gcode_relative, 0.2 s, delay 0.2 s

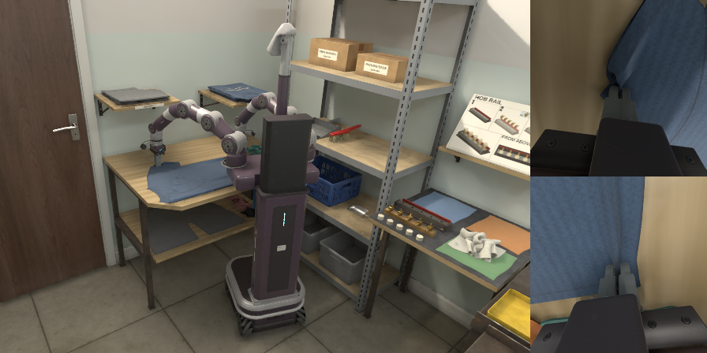R 505 35 814, 0 0 -100, 94 35 0, 7. L 452 541 815, 0 1 -100, -94 -34 -1, 4. Base. Camera -1655 648 1744, 85 -31 -43, -32 -95 6

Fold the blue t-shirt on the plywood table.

T1 G91 G1 X-1.3 Y-0.5 Z0.0 A0.0 B0.0 C0.0 S8.0
T2 G91 G1 X-0.6 Y-0.2 Z0.0 A0.0 B0.0 C0.0 S0.7
